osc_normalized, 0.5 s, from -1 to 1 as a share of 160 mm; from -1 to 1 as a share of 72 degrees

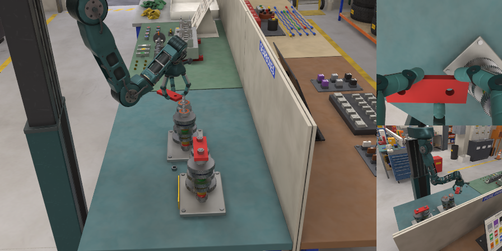R 366 220 171, -2 1 -100, 8 -100 -1, 54, tips 0 -33 151, 28 16 151, -34 20 152. Base. Camera 201 -1336 914, 12 86 -50, 99 -16 -4

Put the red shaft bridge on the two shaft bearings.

[-0.004, 0.001, 0.257, 0.000, 0.000, 0.000, 0.47, 0.000, 0.000, 0.000, 0.000, 0.000, 0.000, 0.000, 0.000, 0.000, 0.000, 0.000, 0.000]
